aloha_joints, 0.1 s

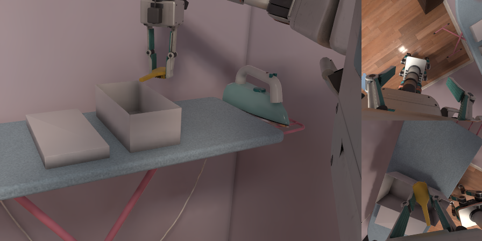R joints 95 72 -83 63 -139 126 -137, 511 -712 1042, 0 0 -100, -99 13 0, 37. L joints 132 4 -84 90 -89 119 -129, 340 -48 1271, 0 0 -100, 0 -100 0, 144. Torso joints 310. Camera 174 248 1281, 26 -90 -35, -96 -29 4
[2.307, 0.073, -1.468, 1.577, -1.547, 2.085, -2.257, 1.00, 1.661, 1.263, -1.444, 1.100, -2.419, 2.200, -2.385, 0.26, 0.310]

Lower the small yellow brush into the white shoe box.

[2.306, 0.074, -1.468, 1.578, -1.547, 2.085, -2.257, 1.00, 1.680, 1.222, -1.478, 1.120, -2.388, 2.182, -2.651, 0.01, 0.310]
